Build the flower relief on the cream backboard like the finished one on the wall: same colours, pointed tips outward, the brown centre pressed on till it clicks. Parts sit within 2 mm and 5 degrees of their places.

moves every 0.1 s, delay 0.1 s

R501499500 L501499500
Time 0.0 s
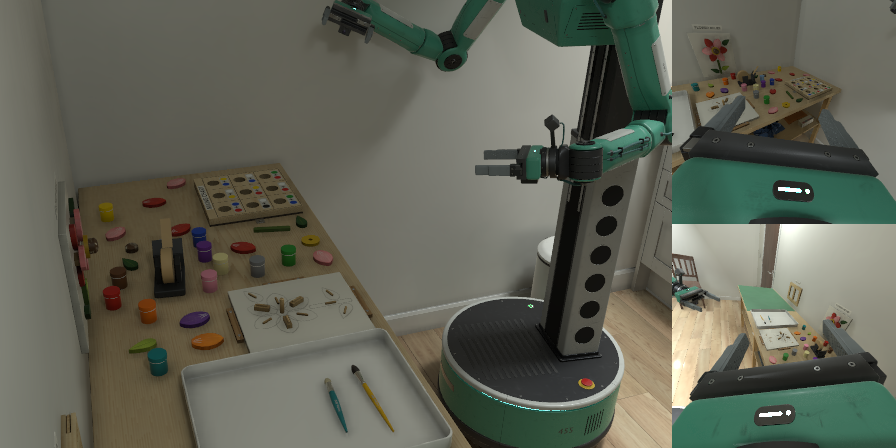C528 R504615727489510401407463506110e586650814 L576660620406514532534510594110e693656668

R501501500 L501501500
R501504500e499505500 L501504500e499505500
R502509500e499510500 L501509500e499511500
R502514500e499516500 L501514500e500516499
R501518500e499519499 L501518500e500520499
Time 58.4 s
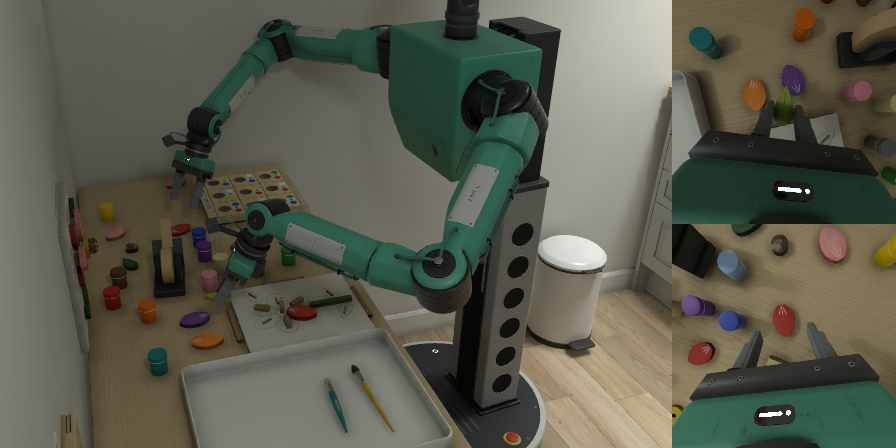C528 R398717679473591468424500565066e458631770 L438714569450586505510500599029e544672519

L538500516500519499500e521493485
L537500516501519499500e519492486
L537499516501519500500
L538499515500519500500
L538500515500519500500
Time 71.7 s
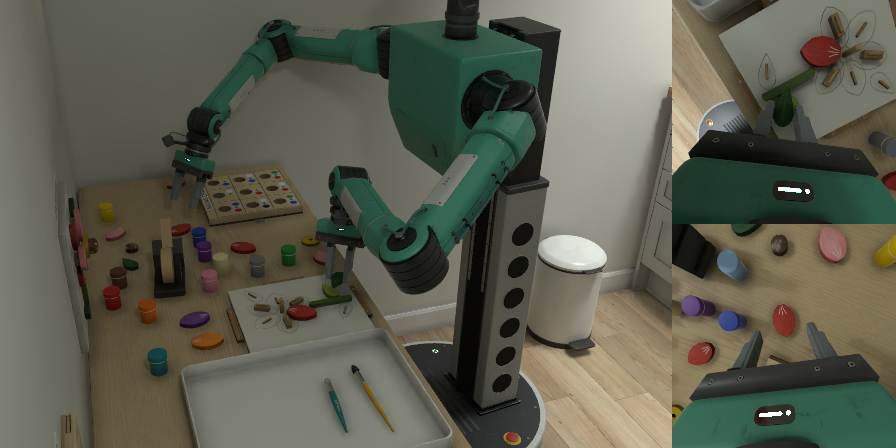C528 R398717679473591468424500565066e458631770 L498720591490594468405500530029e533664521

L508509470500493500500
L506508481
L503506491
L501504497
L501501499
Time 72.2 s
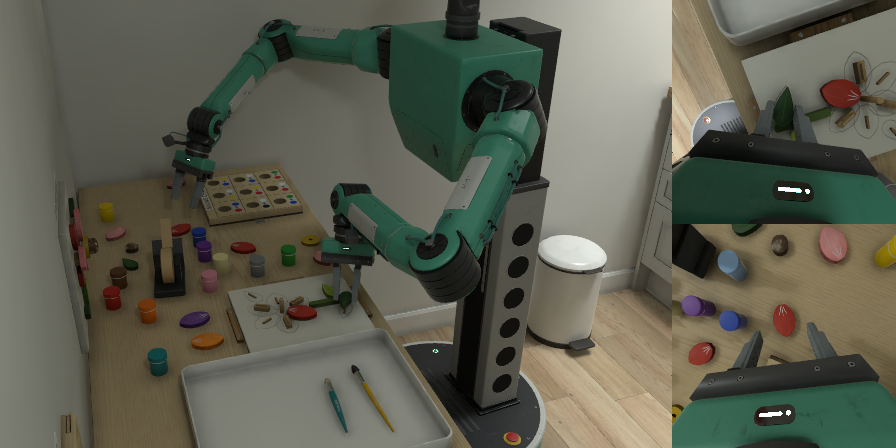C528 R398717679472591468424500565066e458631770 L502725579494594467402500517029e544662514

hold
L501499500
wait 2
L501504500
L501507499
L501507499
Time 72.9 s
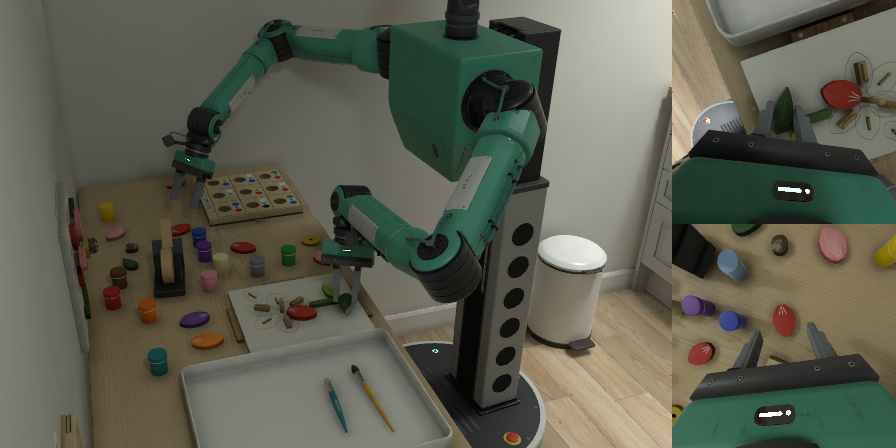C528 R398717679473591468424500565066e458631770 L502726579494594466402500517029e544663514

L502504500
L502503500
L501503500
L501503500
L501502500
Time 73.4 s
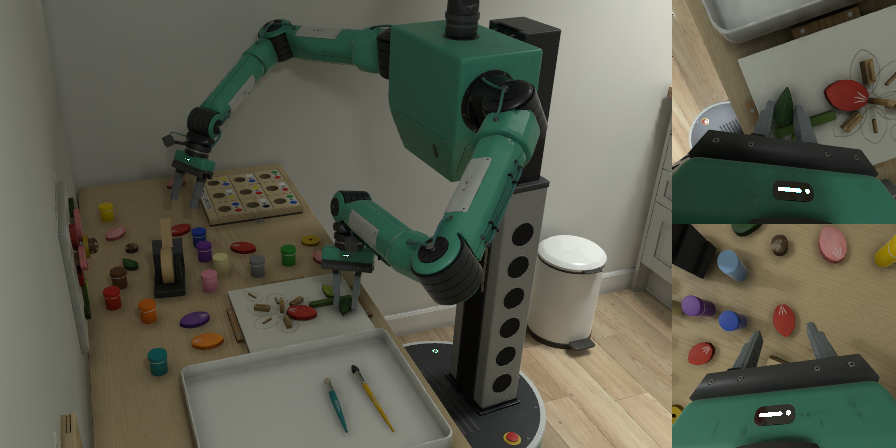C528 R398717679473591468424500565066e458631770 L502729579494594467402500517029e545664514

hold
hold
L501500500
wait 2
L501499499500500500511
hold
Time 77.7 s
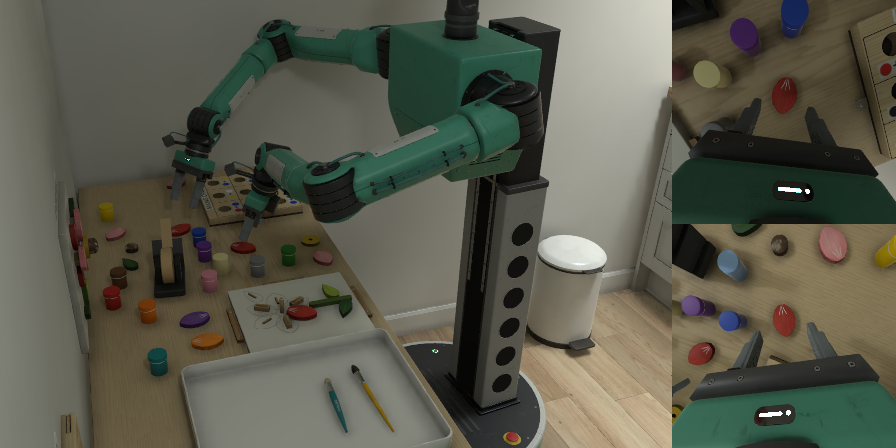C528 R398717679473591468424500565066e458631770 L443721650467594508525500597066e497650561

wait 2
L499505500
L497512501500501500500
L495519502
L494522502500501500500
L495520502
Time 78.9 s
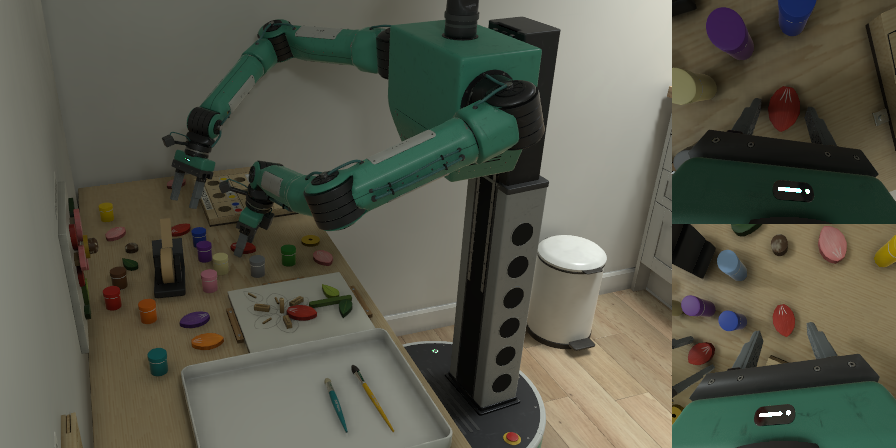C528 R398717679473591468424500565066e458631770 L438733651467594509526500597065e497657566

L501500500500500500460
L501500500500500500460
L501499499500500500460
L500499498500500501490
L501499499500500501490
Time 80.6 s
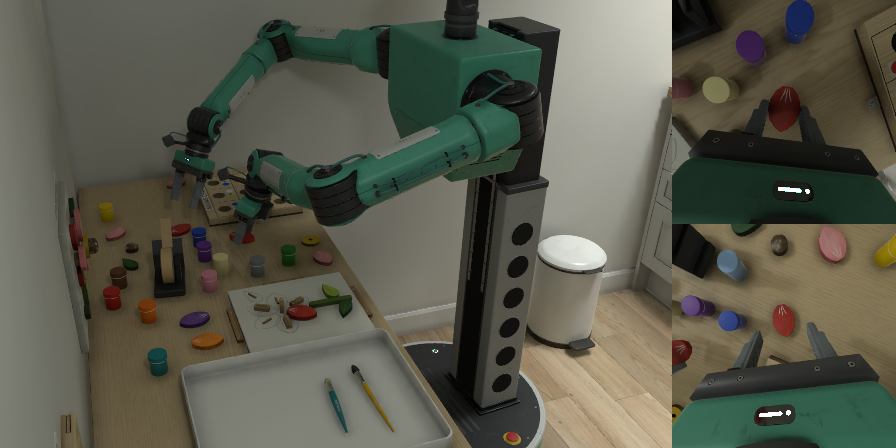C528 R398717679473591468424500565066e458631770 L439721645468594512536500593045e498651558

L504488473500518500500e509484472
L504490473500519500500e511488473
R501499500 L504493473500519499500
L504495473500519499500
L505497473500519500500
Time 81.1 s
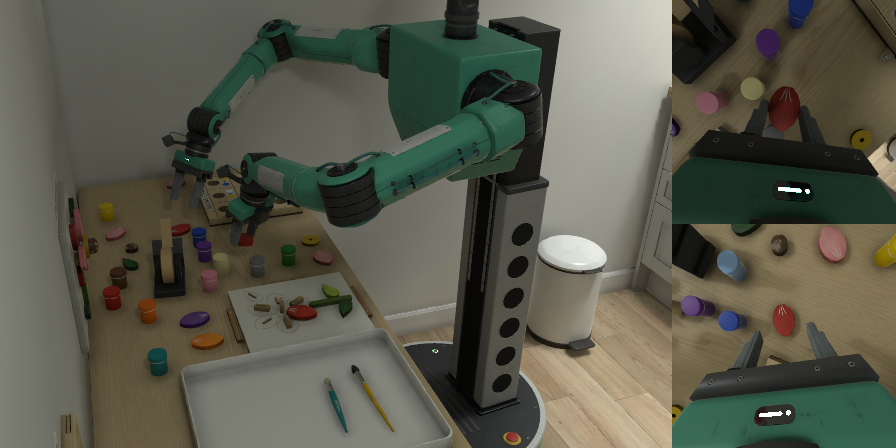C528 R397717679473591468424500565066e458631770 L441716630474594522565500576045e504643543

L505497472500519500500
L504497472500519500500
L504498472500518500500
L505499472500518500500
L505500471500519499500
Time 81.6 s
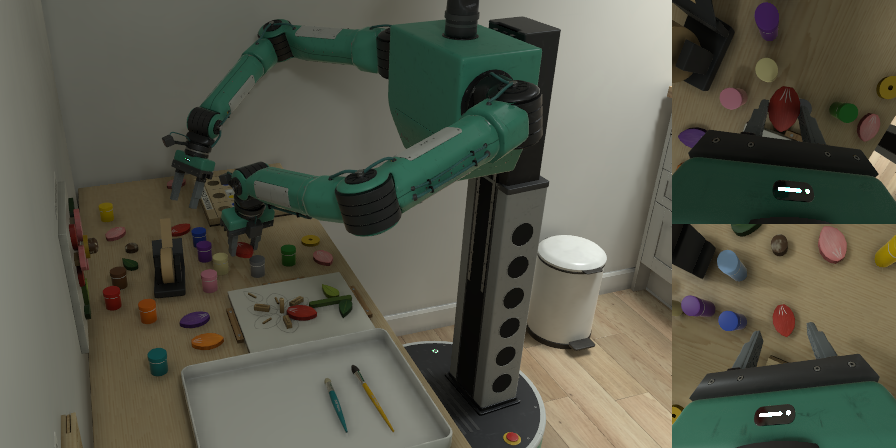C528 R397717679473591468424500565066e458631770 L443715616483594530587500549045e512641532

L505500471500519499500
L504499471500519500500
L505499472500519500500
L505500471500519500500
L505500471500519500500
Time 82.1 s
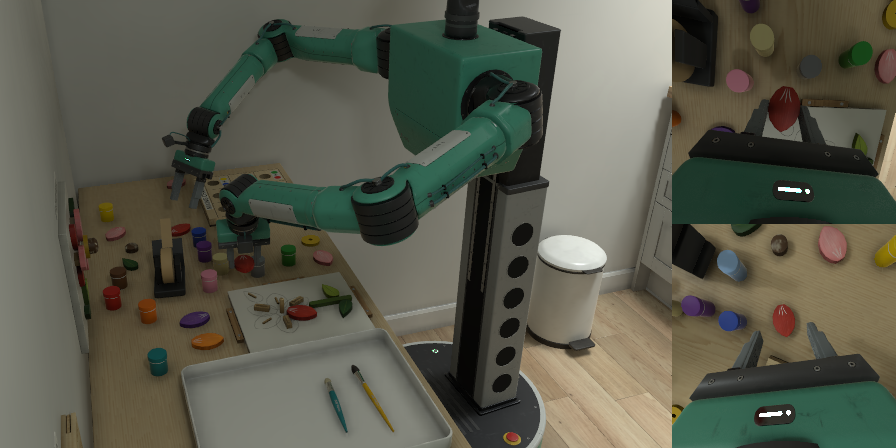C528 R398717679473591468424500565066e458631770 L446715601495594534599500517045e518642525

L505499471500519500500
L505499472500519500500
L505499471500519500500
L506499470500519500500
L506500471500518500500
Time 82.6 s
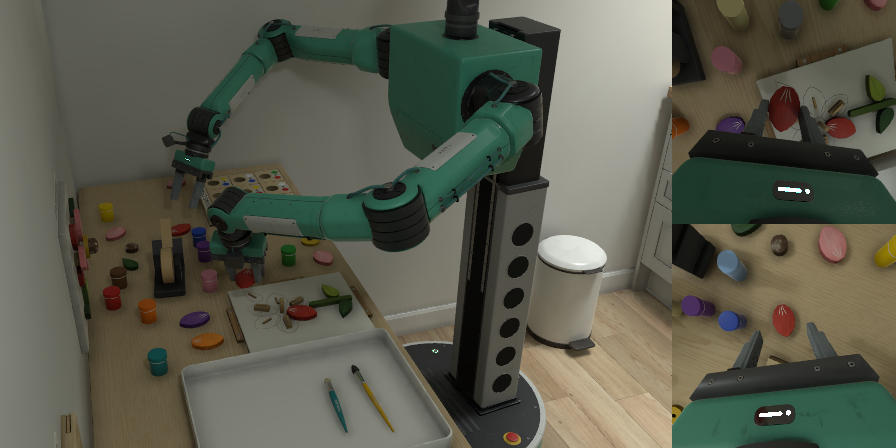C528 R397717679473591468424500565066e458631770 L448715585506594534598500482045e523642521

L506500471500518500500
L506500470499519500500
L507500470499519500500
L509502472500519500500e501497498
L516507479500518500500
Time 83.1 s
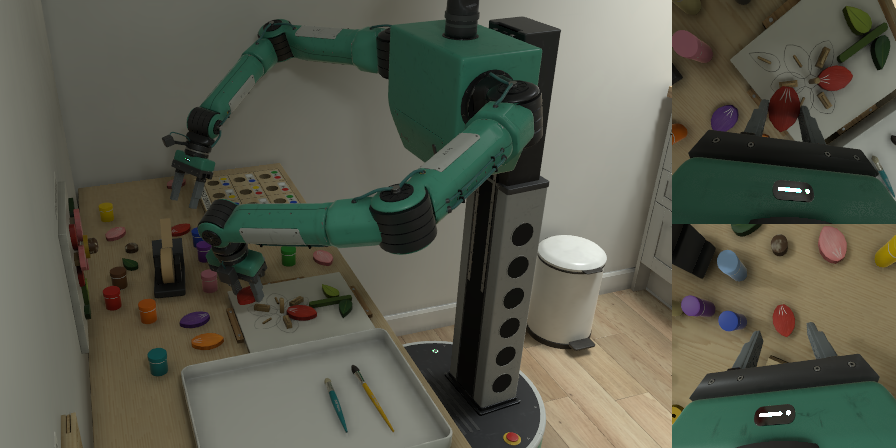C528 R397717679473591468424500565066e458631770 L452716570517594529586500449045e526642519

L522512488500516500500
L521517499500511500500
L515519507500505500500
L508515507
L504510503
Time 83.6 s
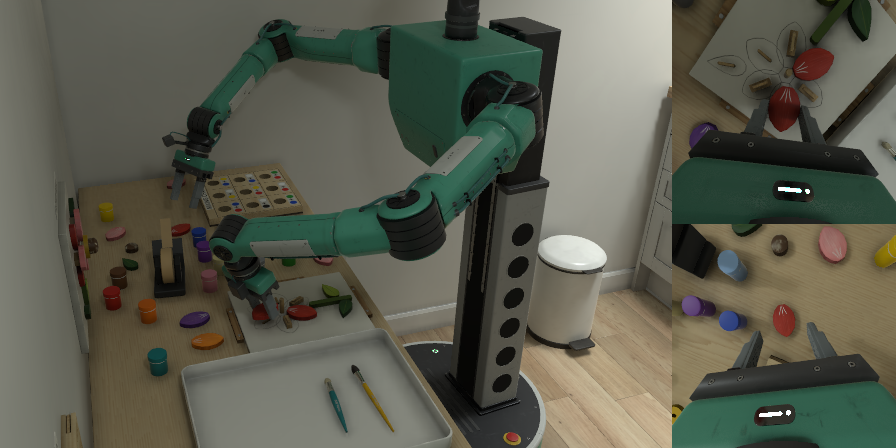C528 R398717679472591468424500565066e458631770 L460724568523594525574500433045e529644516

L501504500500500500500
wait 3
L501499500
hold
hold
L502502501
L502504503501501501500
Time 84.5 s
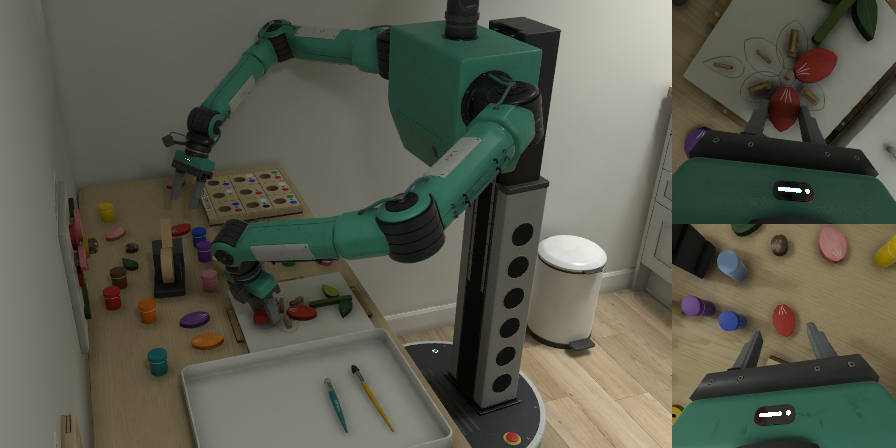C528 R398717679473591468424500565066e458631770 L460726568523594525574500433045e529645517

L502504502
L501503500
L501503500
L501504500
L502503500
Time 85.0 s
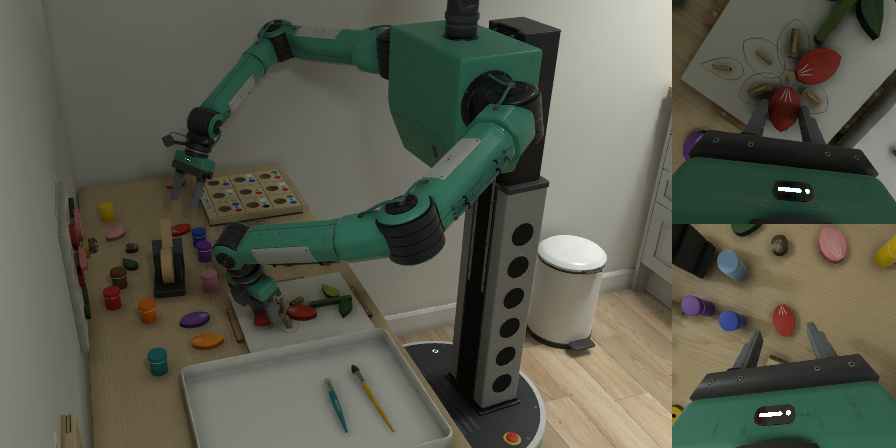C528 R398717679473591468424500565066e458631770 L460728569523594526574501432045e529646517

L502502499
hold
L501501500
hold
L501499500
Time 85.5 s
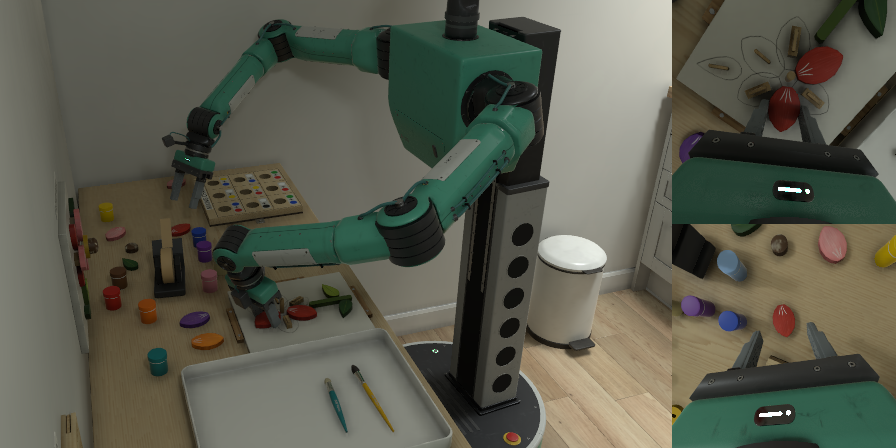C528 R397717679473591468424500565066e458631770 L460729569523594526574501432045e529647518

hold
hold
L501499500500500500511
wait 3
R501502500 L502495499
R501507500 L502487499
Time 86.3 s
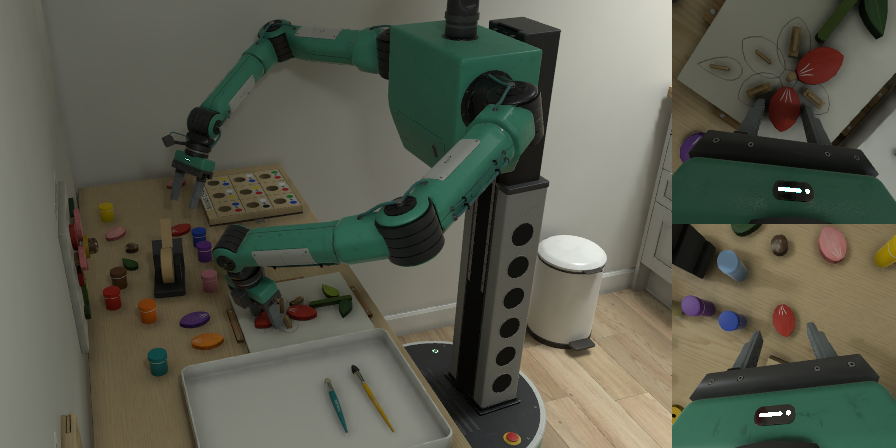C528 R398717679473591468424500565066e458631770 L460729569523594526574501432056e528647518

R501510499 L506475497500497500500
R501510499 L512463494500492500500
R502507500 L518461490500487500500
L523469489501484500500
L524479488501482499500e530486480
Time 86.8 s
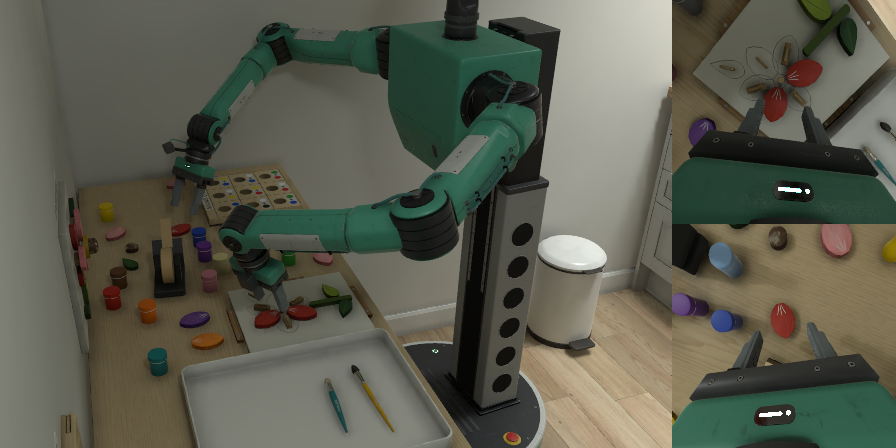C528 R397722679473591468424500565066e457633769 L465715566520594528581501441056e535640511

L523485487501481499500e531490482
L523488487501480500500e533492483
L524492487501481500500e534497485
L524493487501481499500e533496487
L525495487501481499500
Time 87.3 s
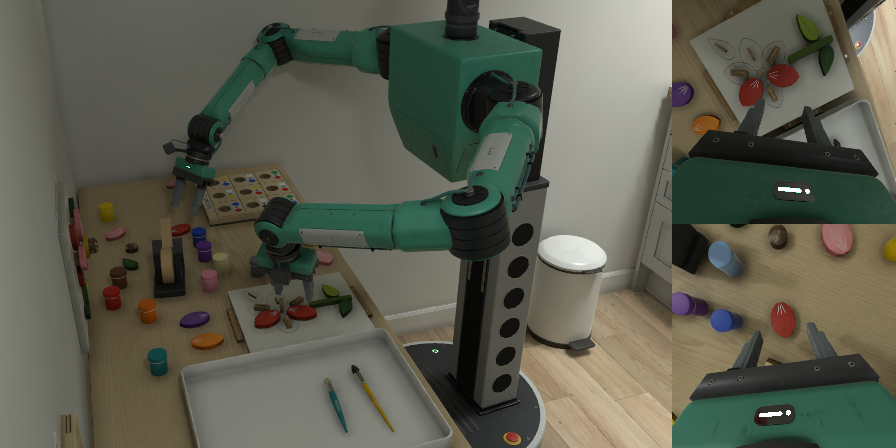C528 R398722679473591468424500565066e457633769 L477707560509593534596501472056e554635502

L525497487501481500500
L525498486501481500500
L525498486501481500500
L525499486500481500500
L525499486500481500500
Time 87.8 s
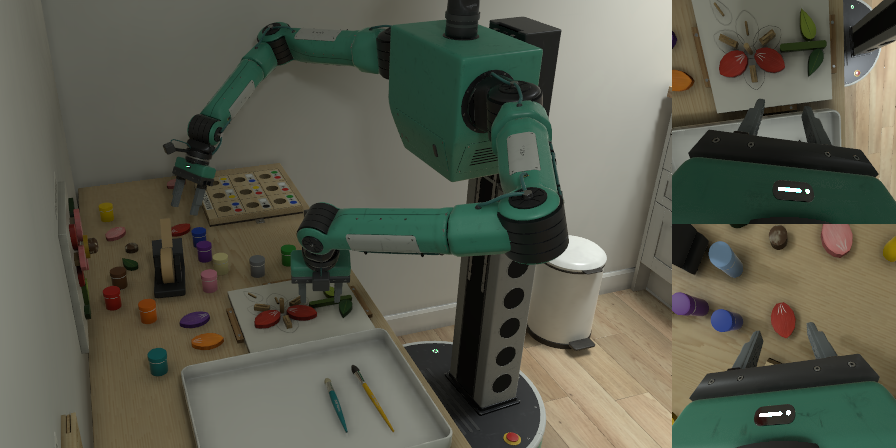C528 R398722679472591468424500565066e457633769 L490706553497593537600501507056e575633497

L524499486501481500500
L524499486501481500500
L525499486501481500500
L525499486501481500500
R501499500 L525499485500481501500
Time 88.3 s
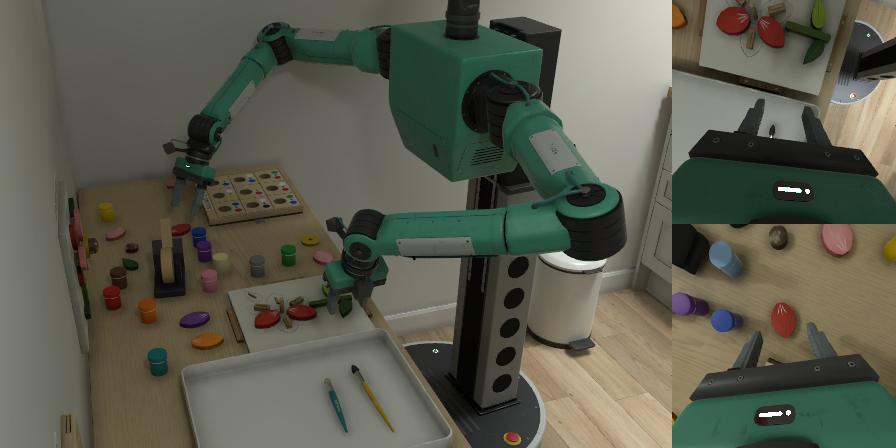C528 R398722679472591468424500565066e457633769 L503706546484592535591500542056e597631496

L525500485500481501500
L525500485501481500500
L525499485501481500500
L525499485500482500500
L525499485500482500500
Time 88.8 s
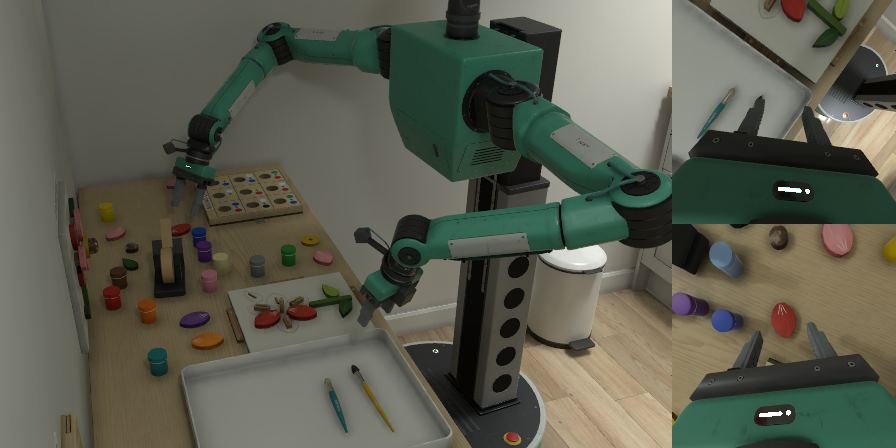C528 R398722679472591468424500565066e457633769 L516706538472592528570500571056e618627500

L525499485500481501500
L525499485500481501500
L525499485500481501500e532495514
L525499485501481501500
L525499484501481501500
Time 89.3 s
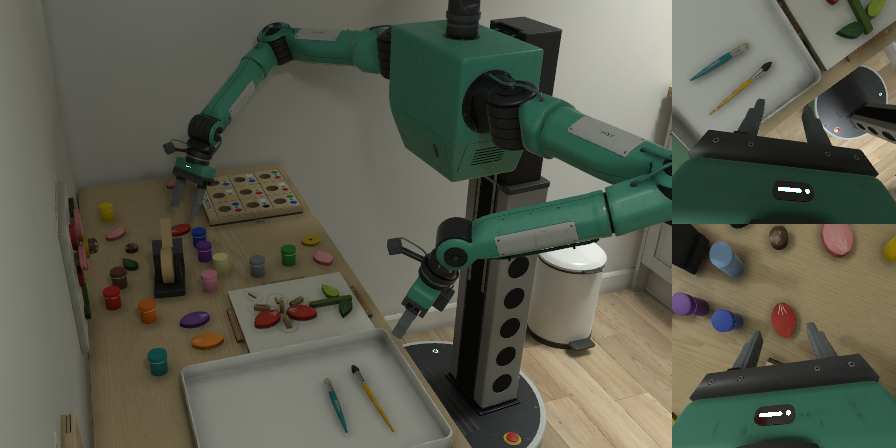C528 R398722679472591468424500565066e457633769 L530706530463591517542501591056e636622508

L527500485500481500500
L527499484500481500500
L530499482500481501500
L536499479500482501500
L538499479500486500500
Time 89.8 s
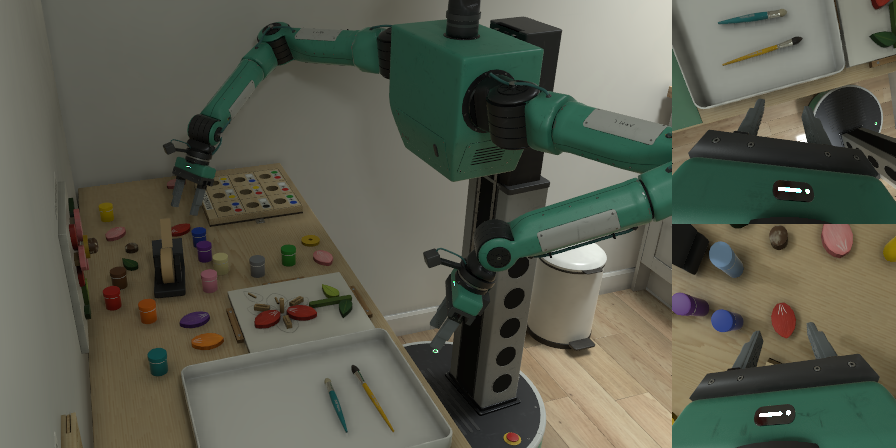C528 R398722679472591468424500565066e457633769 L544706521458591503508500600056e652618520

L533499482500492500500
L523500487e514495516
L515500492
L508499496
hold
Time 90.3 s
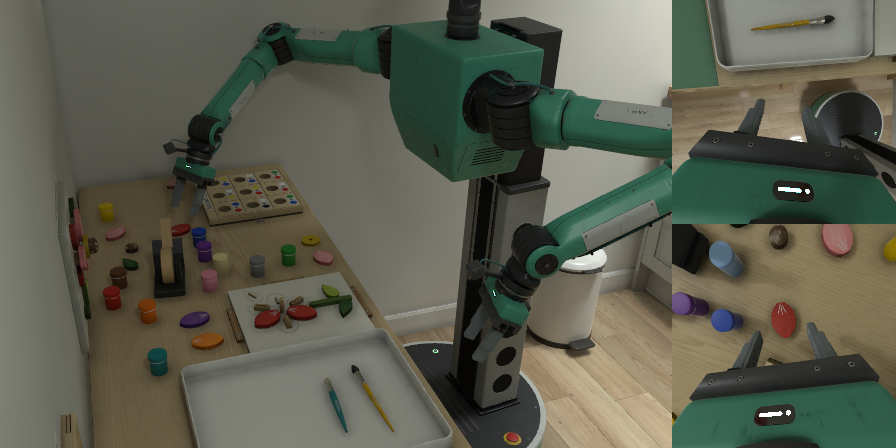C528 R398722679473591468424500565066e457633769 L559706514458591498494500600056e663613531

hold
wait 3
R500500502 L500500502
hold
hold
hold
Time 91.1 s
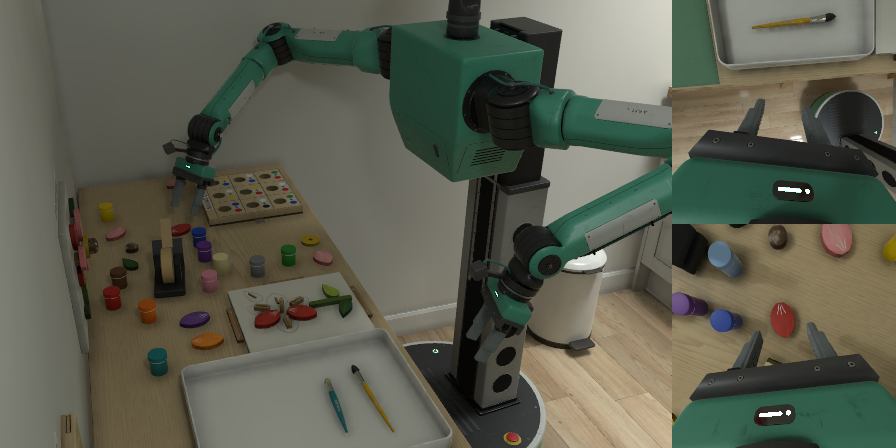C528 R397722679472591468424500565066e457633769 L559706514458591498494500600056e663613532

R500505498
R498512496500499500500
R496521494
R494525493500499500500
R495520493
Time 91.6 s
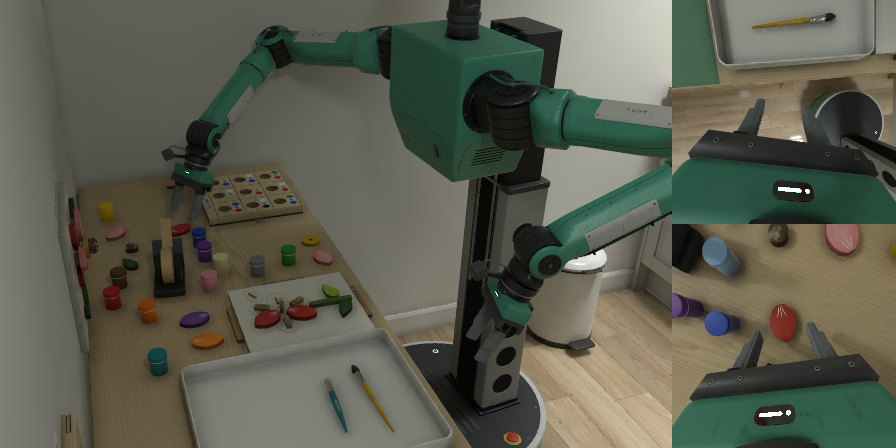C528 R396727678473591468423500564066e455636766 L559706514458591498494500600056e663613532

R497513496
R499507498
R500504500
hold
R500500500
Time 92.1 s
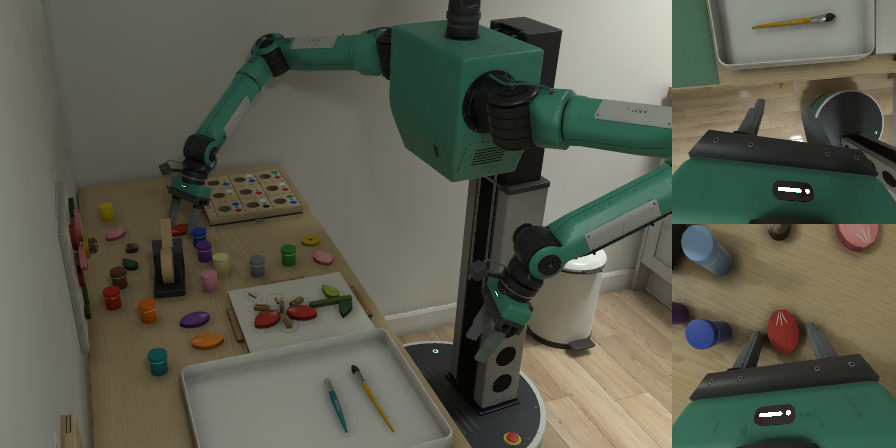C528 R395734675473591468423500564066e453639762 L559706514458591498494500600056e663613532

hold
R500500500500500500460
R500500500500500500460
R501500500500500500460
R501500500500500500490
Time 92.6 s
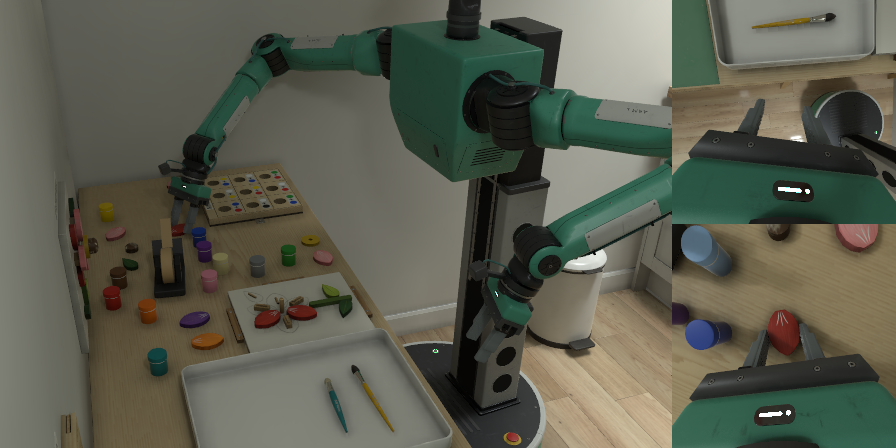C528 R394734675473591468423500564045e453639761 L559706514458591498494500600056e663613532

R501500500500500500490
R501500500500500500490
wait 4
R501492501e499494500
R501482500
R503466497500498501500
R508458491500495500500
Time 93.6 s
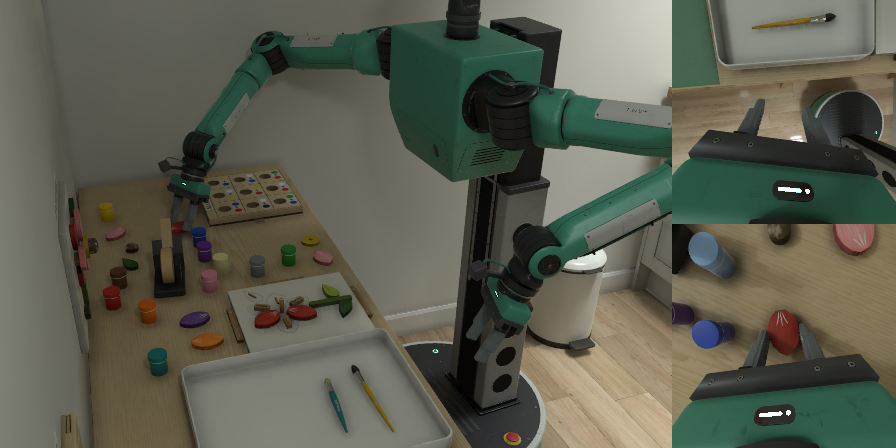C528 R395731675473591468423500564045e453637762 L559706513458591498494500600056e663613532

R518463478500491500500
R527476465500488500500e493491491
R532488458500486500500e489494484
R533496455500485500500
R534499455500485500500
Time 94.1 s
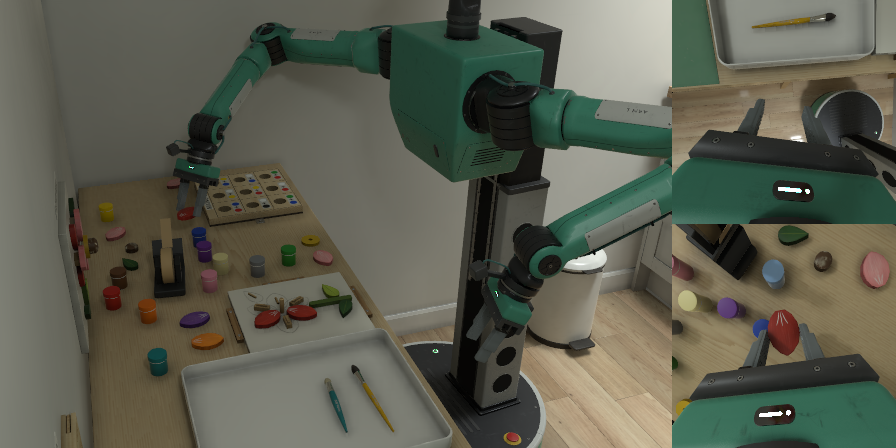C528 R405716662479591464413500549045e451631760 L559706514458591498494500600056e663613532

R535500456500485500500
R535499456499484500500e486501471
R535499455499484500500
R534499455500485500500
R535500456500485499500
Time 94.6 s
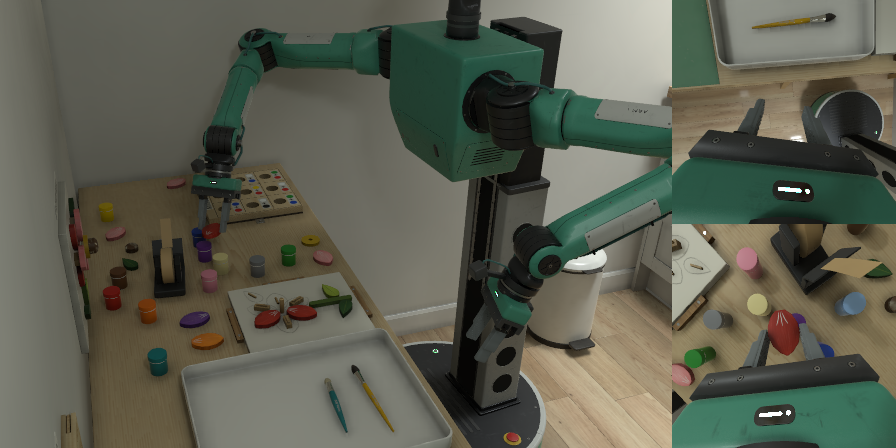C528 R424716638490591459403500523045e445633746 L559706513458591498494500600056e663613532

R535499456500485500500
R534499457500485500500e490504461
R535499456500485500500e491503458
R535499456499485500500e493503457
R534499457499485500500e495504456
